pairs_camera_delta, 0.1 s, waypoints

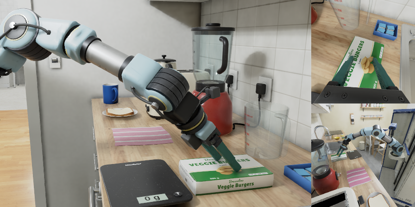R 165 136 736, 58 67 46, 46 19 -87, 60. Camera 338, 1 -98 -21

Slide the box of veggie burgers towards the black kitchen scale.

position x=-11 y=-5 z=+49 rotation rx=+0.1 ry=+0.0 rz=+0.4 grip=+1
